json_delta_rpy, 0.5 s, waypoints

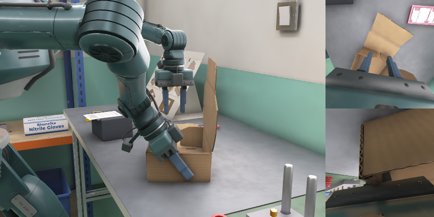R 477 -52 26, 58 0 -81, 2 100 2, 13. L 454 222 117, 0 -3 -100, 97 23 -1, 41. Base. Camera 429 -825 358, -1 97 -22, 100 1 -1

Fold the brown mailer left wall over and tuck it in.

{"right": {"position": {"x": 0.7, "y": -3.1, "z": -9.7}, "rotation": {"roll": -0.6, "pitch": -1.2, "yaw": 0.0}}, "left": {"position": {"x": 4.8, "y": 53.2, "z": -1.5}, "rotation": {"roll": -2.2, "pitch": 1.6, "yaw": 21.6}, "grip": 0.23}}
